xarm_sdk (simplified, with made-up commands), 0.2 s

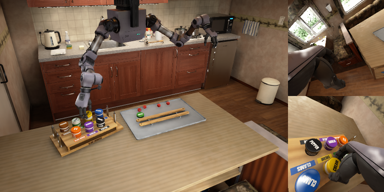R 469 -645 948, -10 14 -98, 56 -81 -18, 46, tips 14 16 124, 23 77 125, 5 77 125, -12 43 56, -28 41 51. L 539 459 1214, 0 0 -100, -100 -1 0, 66, tips 15 -6 125, 24 -88 125, 5 -87 126, -11 -40 66, -27 -38 59. Base. Camera 1541 -1065 1673, -68 56 -48, 63 78 1
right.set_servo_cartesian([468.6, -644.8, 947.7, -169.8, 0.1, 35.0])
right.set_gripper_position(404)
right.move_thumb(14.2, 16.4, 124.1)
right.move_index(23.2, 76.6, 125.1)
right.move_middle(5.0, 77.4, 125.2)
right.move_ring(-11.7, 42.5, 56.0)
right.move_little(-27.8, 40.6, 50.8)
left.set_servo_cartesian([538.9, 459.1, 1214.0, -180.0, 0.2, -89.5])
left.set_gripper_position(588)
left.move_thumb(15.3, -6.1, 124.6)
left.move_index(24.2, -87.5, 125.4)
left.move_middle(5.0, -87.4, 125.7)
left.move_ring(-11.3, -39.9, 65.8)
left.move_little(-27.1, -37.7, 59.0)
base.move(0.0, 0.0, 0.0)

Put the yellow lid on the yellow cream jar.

right.set_servo_cartesian([466.8, -641.6, 945.6, -171.9, 0.3, 35.0])
right.set_gripper_position(271)
right.move_thumb(16.7, 45.4, 117.1)
right.move_index(22.2, 61.3, 122.1)
right.move_middle(5.0, 62.0, 121.1)
right.move_ring(-11.6, 42.5, 55.9)
right.move_little(-27.6, 40.3, 50.7)
left.set_servo_cartesian([538.9, 459.2, 1214.1, -180.0, 0.3, -89.4])
left.move_thumb(15.3, -5.9, 124.4)
left.move_index(24.5, -88.1, 125.4)
left.move_middle(5.0, -87.5, 124.9)
left.move_ring(-11.6, -40.0, 65.0)
left.move_little(-27.1, -37.8, 59.1)
base.move(0.1, 0.0, 0.0)
